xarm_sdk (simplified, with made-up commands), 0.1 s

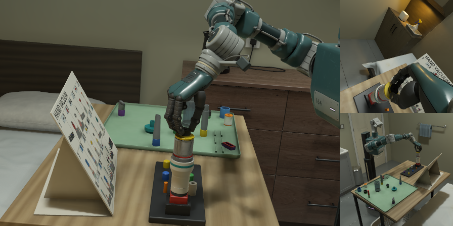R 572 167 238, 0 1 -100, 96 29 0, 19, tips 14 28 124, 24 62 125, 6 62 125, -10 43 56, -22 42 51. Base. Camera 880 1192 615, -24 -92 -31, -97 23 7
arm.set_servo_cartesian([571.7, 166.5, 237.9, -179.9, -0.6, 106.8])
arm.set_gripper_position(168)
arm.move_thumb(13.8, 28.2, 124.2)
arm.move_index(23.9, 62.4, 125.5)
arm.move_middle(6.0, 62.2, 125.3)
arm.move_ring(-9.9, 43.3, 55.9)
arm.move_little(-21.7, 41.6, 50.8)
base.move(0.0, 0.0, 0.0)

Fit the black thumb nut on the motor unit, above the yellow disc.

arm.set_servo_cartesian([571.7, 167.4, 237.7, -180.1, -0.2, 78.8])
arm.set_gripper_position(38)
arm.move_thumb(17.4, 46.3, 119.1)
arm.move_index(21.9, 51.2, 121.8)
arm.move_middle(5.7, 55.9, 122.3)
arm.move_ring(-10.1, 43.1, 55.7)
arm.move_little(-21.0, 40.8, 51.6)
